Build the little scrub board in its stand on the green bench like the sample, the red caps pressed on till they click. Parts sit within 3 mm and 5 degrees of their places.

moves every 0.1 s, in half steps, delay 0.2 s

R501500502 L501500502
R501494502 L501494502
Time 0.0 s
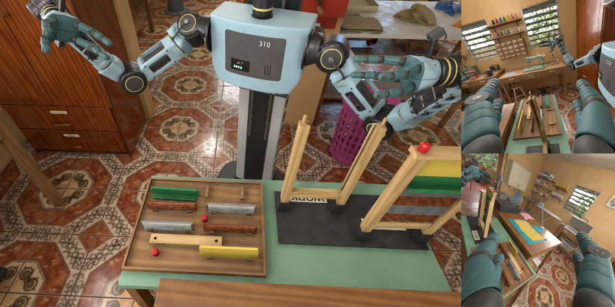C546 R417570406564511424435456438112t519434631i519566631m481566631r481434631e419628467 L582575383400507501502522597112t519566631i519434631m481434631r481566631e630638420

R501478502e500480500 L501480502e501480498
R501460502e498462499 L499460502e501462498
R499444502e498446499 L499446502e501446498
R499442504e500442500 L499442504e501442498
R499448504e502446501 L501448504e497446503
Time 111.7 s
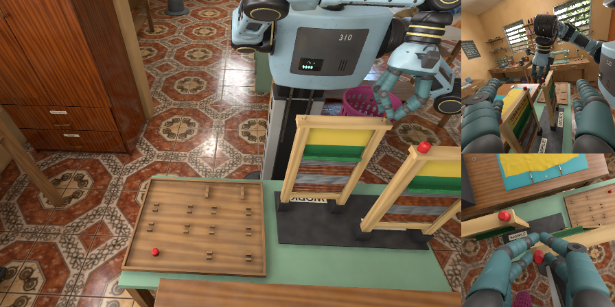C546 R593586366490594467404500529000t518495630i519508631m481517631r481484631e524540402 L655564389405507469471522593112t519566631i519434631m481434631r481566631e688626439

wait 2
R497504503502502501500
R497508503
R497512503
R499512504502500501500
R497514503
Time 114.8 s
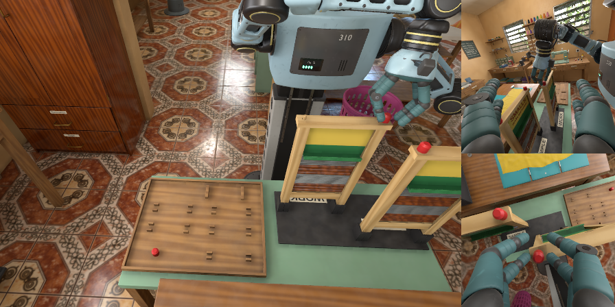C546 R593589367489594469405499530024t518480631i519520631m481520631r481480631e524541401 L655564389405507469471522593112t519566631i519434631m481434631r481566631e688626439

Rt500504500i500496500m500496500r500505500
R497502503t500504500i500496500m500496500r500505500
R498510501t500504500i500496500m500496500r500505500
R498516501t500504500i500496500m500496500r500505500
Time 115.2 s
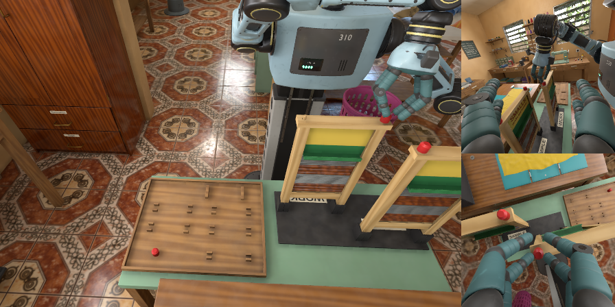C546 R593586367489594468405500530014t518485631i519515631m481515631r481486631e524540402 L655564389405507469471522593112t519566631i519434631m481434631r481566631e688626439

R498518501t500504500i500496500m500496500r500505500
R497518503t500504500i500496500m500496500r500502500
R497518503t500504500i500496500m500501500r500499500
R495518503t500504500i500496500
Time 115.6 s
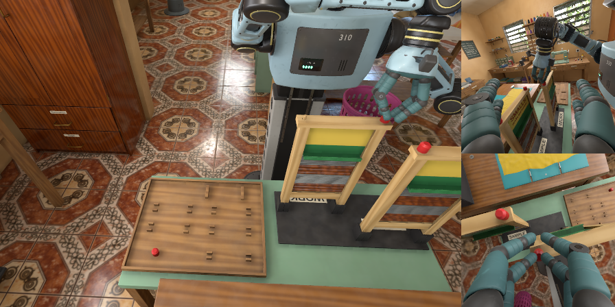C546 R593588367490594468405500530003t518491631i519510631m481512631r481491631e524541402 L655564389405507469471522593112t519566631i519434631m481434631r481566631e688626439

Rt500504500i500496500
R496516499t500502499i500497498m500497499r500502499
Rt500504498i500493497m500492498r500507498
Rt500501499i500496498m500496500r500504500
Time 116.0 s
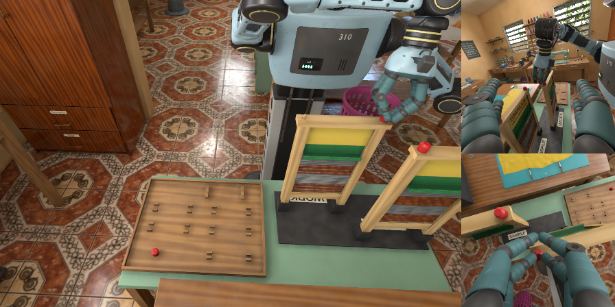C546 R593589367490594468405500530000t518494631i519508631m481512630r481490630e523541401 L655564389405507469471522593112t519566631i519434631m481434631r481566631e688626439

Rt500501499m500496500
R498516501
R498520501
R498524499m500496499
R496528499
R496530499
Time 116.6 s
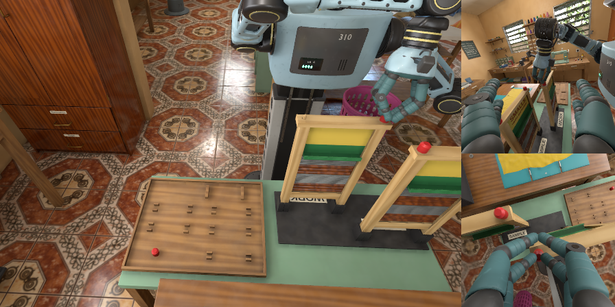C546 R593589368490594468405500530000t518494630i519507630m481512630r481490630e523541401 L655564389405507469471522593112t519566631i519434631m481434631r481566631e688626439

hold
hold
Rr500504500
hold
hold
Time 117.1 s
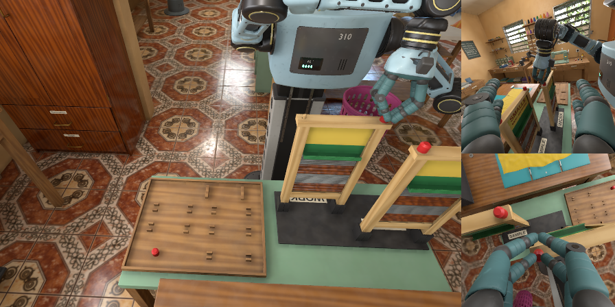C546 R593589368491594468405501530000t518494630i519507630m481512629r481490629e523541401 L655564389405507469471522593112t519566631i519434631m481434631r481566631e688626439

R496500499
R488474499499500502500i500497499m500497500r500504500
R458454495498502499500t500496501i500503500m500501501r500499501
R422442489499504498500t500487501i500513501m500509501r500490501
R389452488499506496500t500481501i500519501m500516502r500483501
R370472483500506494500t500484500m500514501
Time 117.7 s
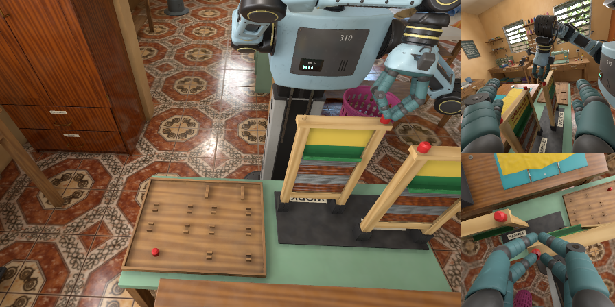C546 R590585366490594469405500531001t518491631i519508631m481511630r481490630e522541402 L656564388405507469471522593112t519566631i519434631m481434631r481566631e688626439

R361490478500508494500i500510500r500491500e379508516
R358500473499508496500e380516523
R358504473499510496500e382522529
R358504475499510496500e387530533
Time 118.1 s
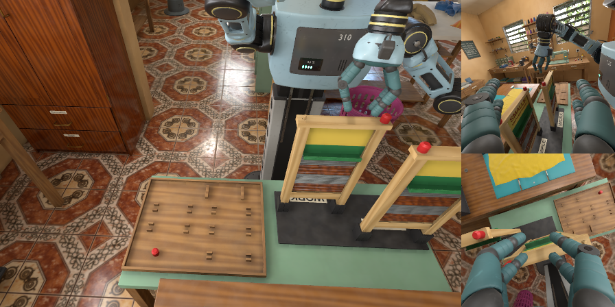C546 R570581363493595468406504534036t518473631i519526632m481526631r481474631e504540404 L655563389405507469471522593112t519566631i519434631m481434631r481566631e688626439

R356506474499510496500e394536537
R356510474499508496500e399540541
R358520473499508496500e407546543
R362532472e415550543
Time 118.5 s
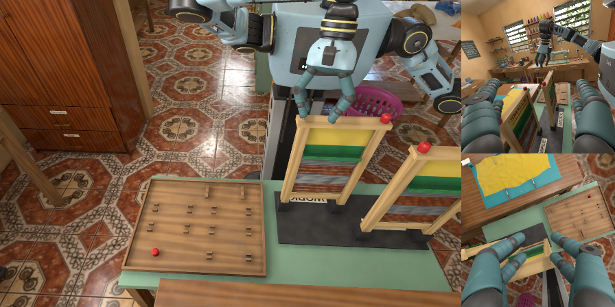C546 R547581359494595468408508539038t518473631i519527631m481527631r481473631e485544409 L655564389405507469471522593112t519566631i519434631m481434631r481566631e688626439

R367548471500506500500e427552540
R376562470501506502500
R384578470501508502500
R390588470501508504500
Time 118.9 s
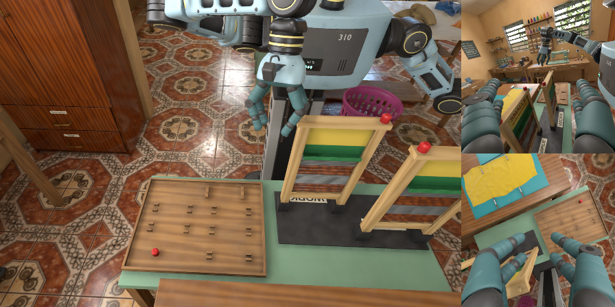C546 R526587354495595468410509542038t518473631i519527631m481527631r481473631e471552416 L655563389405507469471522593112t519566631i519434631m481434631r481566631e688626439

R396596471501508504500
R400598472501508504500
R402600471499508504500
R402600471499510504500
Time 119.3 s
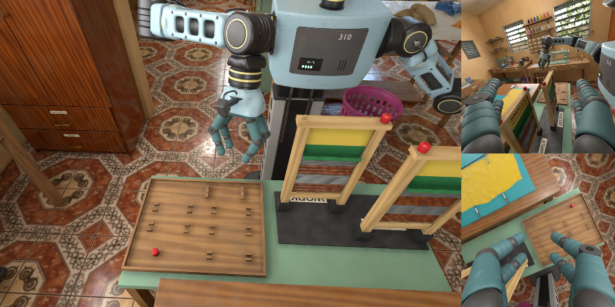C546 R506603348492595469412507546038t518473631i519527631m481527631r481473631e461563422 L655564389405507469471522593112t519566631i519434631m481434631r481566631e688626439

R400600470498510506500
R400600470500510506500e486532513
R400600470500510506500e492526506
R403600469501510504500
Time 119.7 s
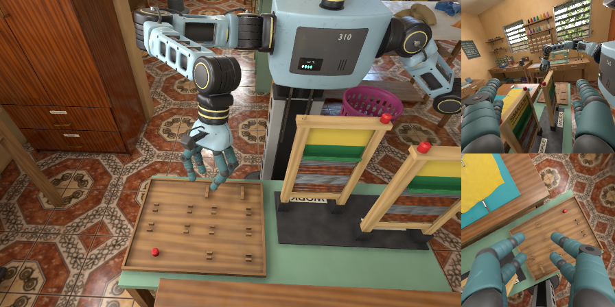C546 R492617344489595470414506550038t518473631i519527631m481527631r481473631e458569425 L655563389405507469471522593112t519566631i519434631m481434631r481566631e688626439

R403600469498510506500
R402600471498512506500
R406604472498512506500
R410608473500510506500
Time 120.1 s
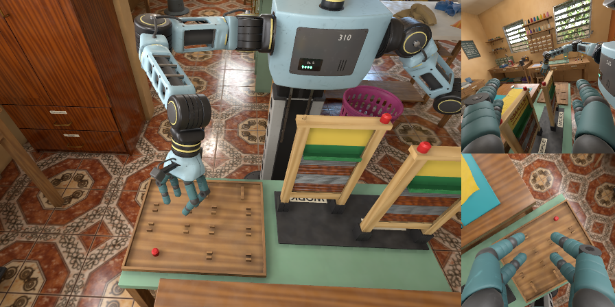C546 R476633339485595472416503555038t518473631i519527631m481527631r481473631e457573426 L655563389405507469471522593112t519566631i519434631m481434631r481566631e688626439

R416612475499508504500
R422616476499506504500
R429618478
R439614481
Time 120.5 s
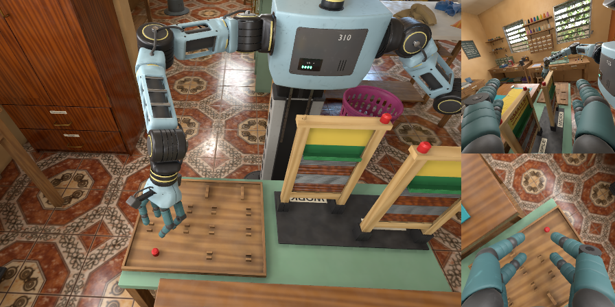C546 R460653334481595473420501560038t518473631i519527631m481527631r481473631e458580421 L655563389405507469471522593112t519566631i519434631m481434631r481566631e688626439

R452594485497502503500
R468570489
R483542495498502501500
hold
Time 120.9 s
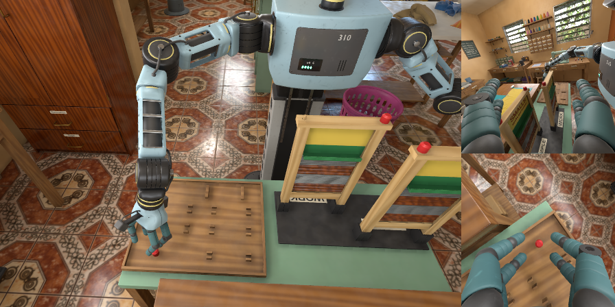C546 R452668331480594474420500560038t518473631i519527631m481527631r481473631e461585417 L655563389405507469471522593112t519566631i519434631m481434631r481566631e688626439

hold
R500500500
hold
hold
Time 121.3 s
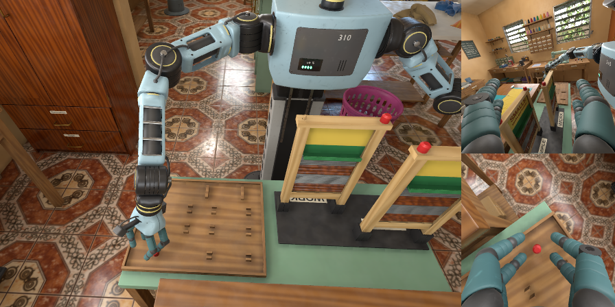C546 R450672331480594473421500561038t518473631i519527631m481527631r481473631e463588415 L655563389405507469471522593112t519566631i519434631m481434631r481566631e688626439

hold
hold
hold
hold
R504498501
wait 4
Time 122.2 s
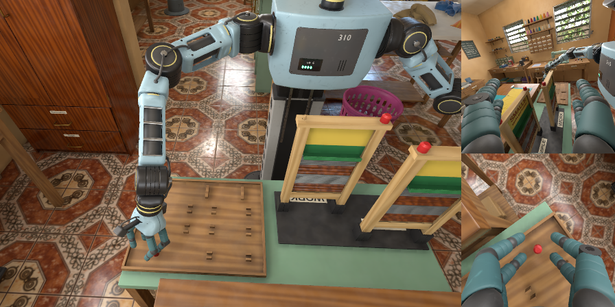C546 R451672330479594473421500561038t518473631i519527631m481527631r481473631e463588415 L655564389405507469471522593112t519566631i519434631m481434631r481566631e688626439

R502520501
R502540501t500504500i500496500m500496500r500504500e516514480
R502556501t500508498i500488497m500488497r500511497
R502556501499498502500t500504500i500495500m500495500r500504500
R502548501t500504500i500495500m500496500r500504500
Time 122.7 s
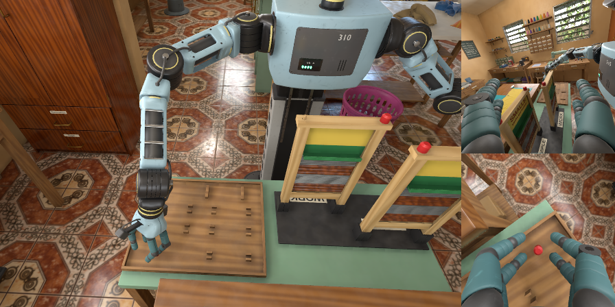C546 R451676330480594473421500561034t518475631i519525631m481525631r481475631e464589414 L655563389405507469471522593112t519566631i519434631m481434631r481566631e688626439

R499538502t500503501i500497501m500497501r500502501
R501524502500500500500t500504500i500496500m500496500r500504500
Rt500505500i500495500m500496500r500504500
Rt500505500i500495500m500495500r500504500
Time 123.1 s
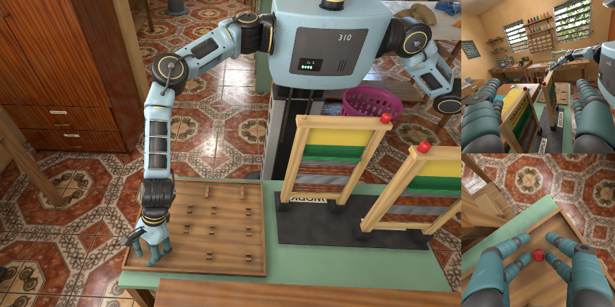C546 R451683330479594473420500560021t518481631i519518631m481518631r481481631e466592411 L655564389405507469471522593112t519566631i519434631m481434631r481566631e688626439

Rt500505500i500495500m500501500r500499500
Rt500505500i500495500m500501500r500499500
Rt500505500i500495500
Rt500505500i500495500
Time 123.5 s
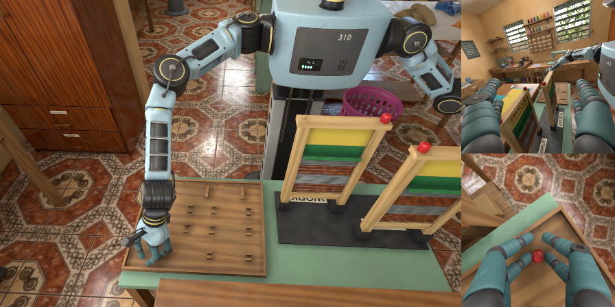C546 R451684330479594473420500561008t518487631i519512631m481517631r481482631e467593411 L655564389405507469471522593112t519566631i519434631m481434631r481566631e688626439

Rt500505500i500495500
R499498502t500505500i500495500
R499494502t500505498i500492497m500491497r500509498
R499480502t500503500i500497500m500495500r500504500
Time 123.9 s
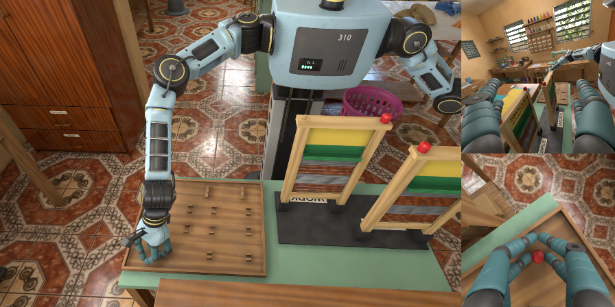C546 R451684330479594473420500561000t518493631i519507631m481517631r481482631e467593411 L655564389405507469471522593112t519566631i519434631m481434631r481566631e688626439

R499460502t500504499i500494498m500496499r500504499
R501432502t500504498i500494497
R503406503i500494497m500496498
R510384507
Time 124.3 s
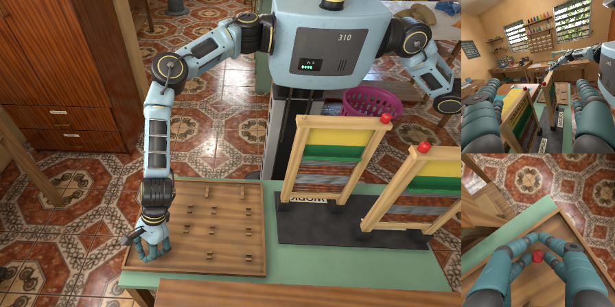C546 R451681330479594473421500561000t518494632i519507632m481516631r481483631e466592412 L655564389405507469471522593112t519566631i519434631m481434631r481566631e688626439

R518370511
R528364518501500498500t500503499
R536362520i500495498
R545364525
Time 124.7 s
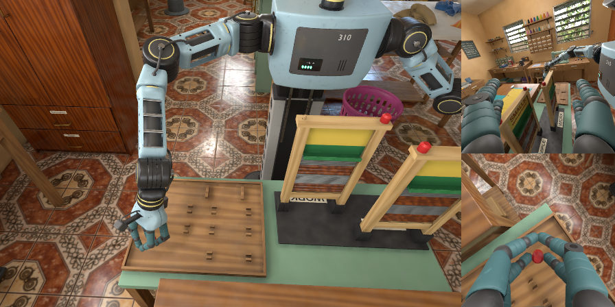C546 R453663331479594473421500561000t518494631i519506631m481516631r481483631e461585417 L655564389405507469471522593112t519566631i519434631m481434631r481566631e688626439

R552366529501498498500e484458535
R561372534499498496500t500503499e487460532
R573380537
R582388541500498494500i500496498
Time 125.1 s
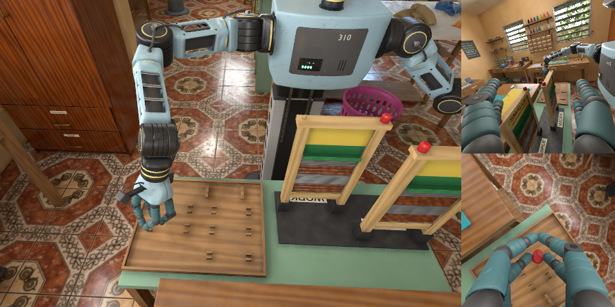C546 R460641335480594472420501560000t518494631i519506631m481516631r481483631e457578424 L655564389405507469471522593112t519566631i519434631m481434631r481566631e688626439

R591396546500498494500
R597402548500498494500t500502499
R599404548500498494500
R601406549
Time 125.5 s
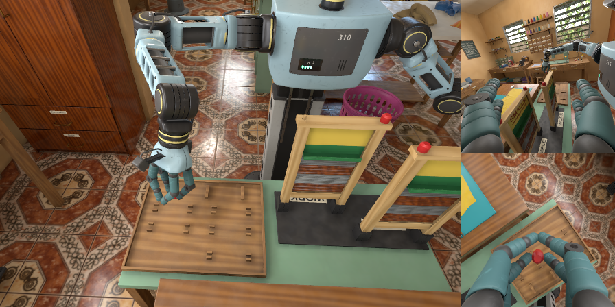C546 R473623341483594471420504559000t518494631i519506631m481516631r481483631e456573428 L655564389405507469471522593112t519566631i519434631m481434631r481566631e688626439

R601404549500498494500
R603406549i500496498
R603406549500498494500e521454483
R603406549
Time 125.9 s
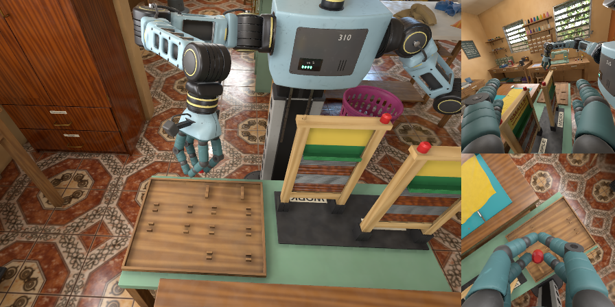C546 R490608348486594470419507559000t518493631i519506631m481516631r481483631e456569429 L655564389405507469471522593112t519566631i519434631m481434631r481566631e688626439

R601406549501498496500
R603408549501498496500
R607414548
R618430547502500501500
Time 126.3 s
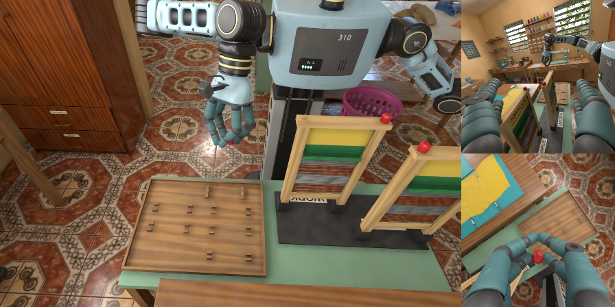C546 R506593355488594469419509558000t518493631i519506631m481516631r481483631e460561426 L655564389405507469471522593112t519566631i519434631m481434631r481566631e688626439

R625450543503502505500e571434453
R629472538504504509500e585434449
R623492534505506512500
R609508532505504512500
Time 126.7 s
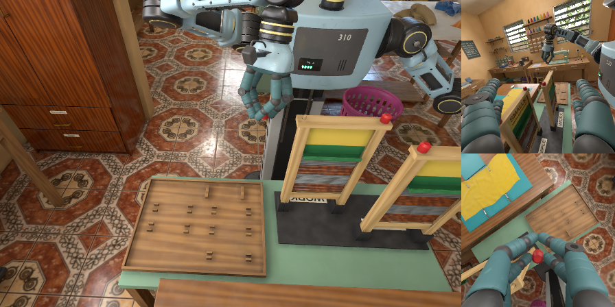C546 R524582362487594469419508558000t518493631i519506631m481516631r481483631e468552420 L655563389405507469471522593112t519566631i519434631m481434631r481566631e688626439

R593520532506504510500
R571526530
R553528527i500497498
R530520521502500501500
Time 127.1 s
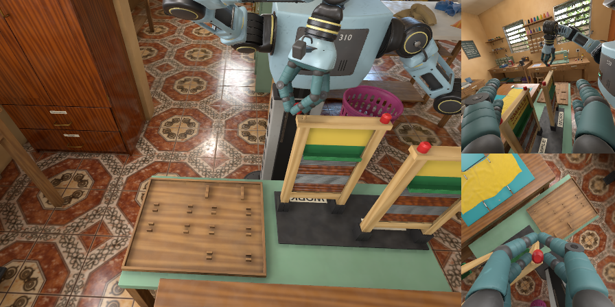C546 R543584367479594473421500561000t518493631i519506631m481516631r481483631e484543411 L655564389405507469471522593112t519566631i519434631m481434631r481566631e688626439

hold
Rt500501499
hold
R499500502
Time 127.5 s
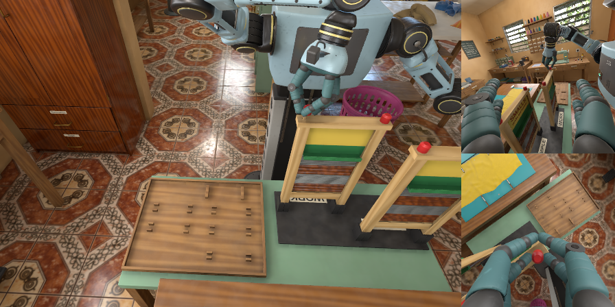C546 R547587369478594473421499561000t518494631i519507631m481516631r481483631e487543410 L655564389405507469471522593112t519566631i519434631m481434631r481566631e688626439

Rt500502499
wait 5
R495500503
hold
hold
hold
hold
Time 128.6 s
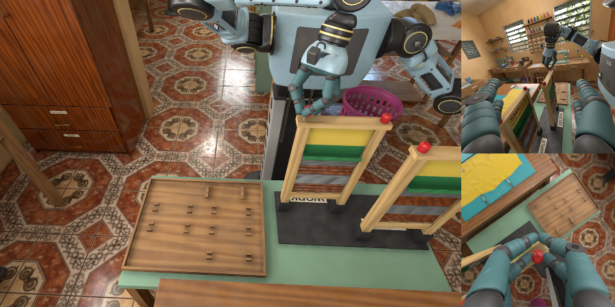C546 R547587369479594473421499561000t518493631i519507630m481516631r481483631e487543409 L655564389405507469471522593112t519566631i519434631m481434631r481566631e688626439

R495502505499500498500
R490504506497500497500
R490508506
R493510504
R497512503
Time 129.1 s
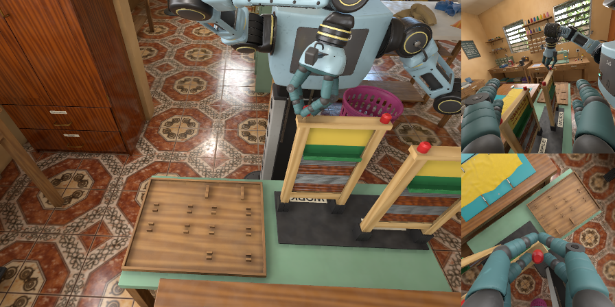C546 R546587370479594473421500561000t518493631i519507630m481516631r481483631e486543410 L655564389405507469471522593112t519566631i519434631m481434631r481566631e688626439

R498512501
hold
hold
hold
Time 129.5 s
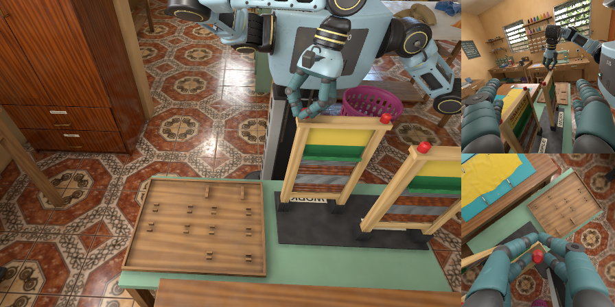C546 R546589370480594472421501561000t518493631i519507630m481515631r481483631e485544410 L655564389405507469471522593112t519566631i519434631m481434631r481566631e688626439

R497500503i500496499
hold
hold
R497504503i500496498
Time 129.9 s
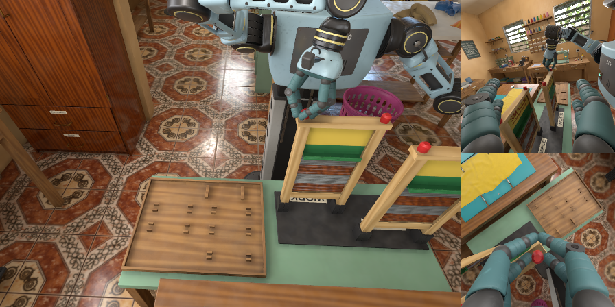C546 R546589370480594472421501561000t518493631i519506631m481515631r481483631e485544410 L655564389405507469471522593112t519566631i519434631m481434631r481566631e688626439

R497508503
Rt500497500i500502499m500499499r500502499
Rt500489500i500511500m500503500r500499499
Rt500485501i500516501m500506501r500496500
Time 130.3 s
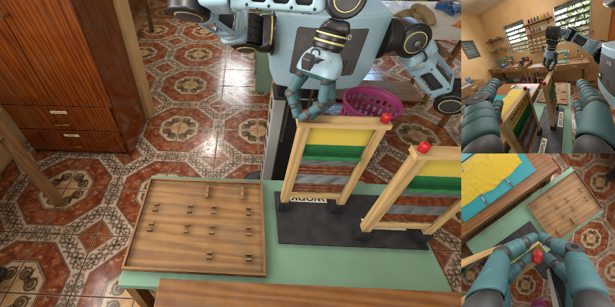C546 R546590370480594472421501561000t518493631i519506630m481515631r481483631e485544410 L655564389405507469471522593112t519566631i519434631m481434631r481566631e688626439

Rt500487501i500514501m500506501
Rt500493500
Rt500498500i500503500m500502500
hold
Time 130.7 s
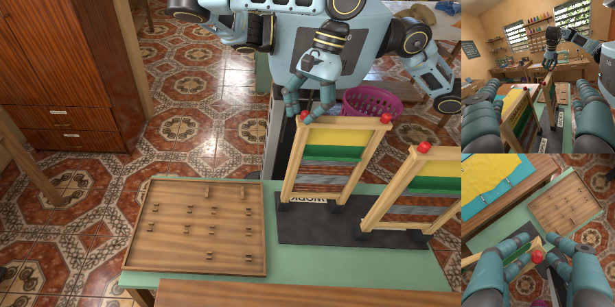C546 R546591370480594472421501561027t518478631i519521631m481521631r481479631e485544410 L655564389405507469471522593112t519566631i519434631m481434631r481566631e688626439

Rt500501500
hold
Ri500499500
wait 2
R497488503
R497478503t500505500i500495500m500495500r500505500
R499472502
R500472500502500501500t500505500i500495500m500495500r500505500
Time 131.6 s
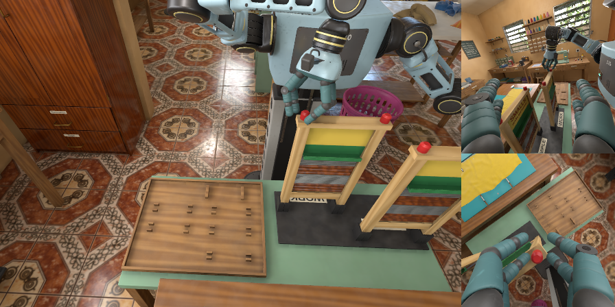C546 R546590370480594472421501561027t518478631i519521631m481522631r481479631e485544410 L655564389405507469471522593112t519566631i519434631m481434631r481566631e688626439

Rt500506500i500495500m500495500r500505500
R500490500t500505500i500495500m500495500r500505500
R500502500t500506500i500495500m500495500r500505500
R498510501t500506500i500495500m500495500r500505500
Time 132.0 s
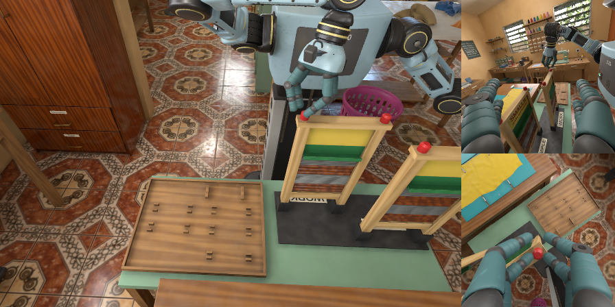C546 R546586370480594473421500561014t518485631i519515631m481515631r481485631e486543410 L655564389405507469471522593112t519566631i519434631m481434631r481566631e688626439

R498516501t500506500i500495500m500495500r500505500e500498500
R497518503t500506500i500495500m500495500r500505500
R497518503i500495500m500497500r500505500
R498520501t500503498i500496498m500495498r500504498
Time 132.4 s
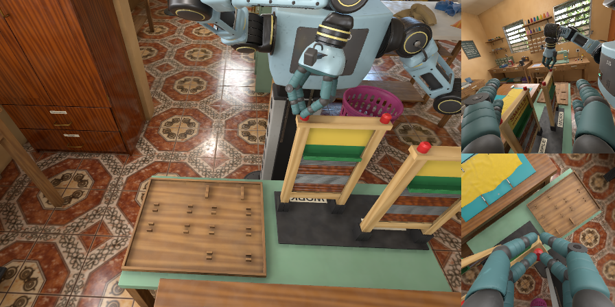C546 R546588369479594473421500561000t518493631i519509631m481510631r481491631e486543410 L655564389405507469471522593112t519566631i519434631m481434631r481566631e688626439

Rt500505497i500492496m500491496r500508496
R496520499499500502500t500502498i500496497m500494498r500505498
hold
hold
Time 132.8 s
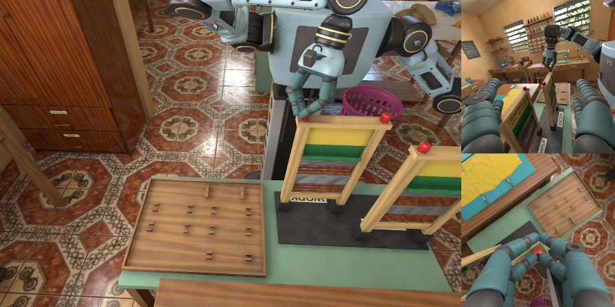C546 R546588370480594473421500561000t518495631i519507631m481510631r481491630e485543410 L655564389405507469471522593112t519566631i519434631m481434631r481566631e688626439

hold
Ri500496499
R496512499
R496494499
R494472500500500500500i500497499m500495499r500505499
R477442500499500498500t500493502i500506501m500504501r500496501
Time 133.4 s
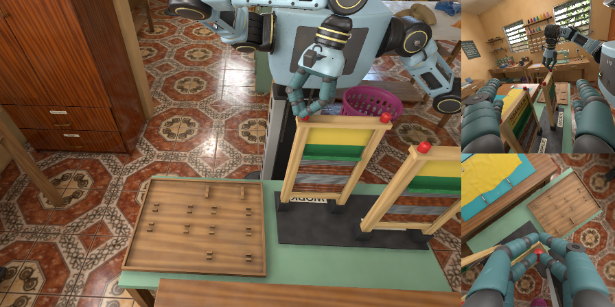C546 R546588370480594473421500561000t518494630i519507631m481510631r481491631e486543410 L655564389405507469471522593112t519566631i519434631m481434631r481566631e688626439

R456420502497498495500t500476503i500523502m500522502r500479502
R426416504494496490500t500469501i500533501m500534501r500466501
R404426500494494486500t500471498i500529499m500529499r500471499
R399442497494494484500t500483498
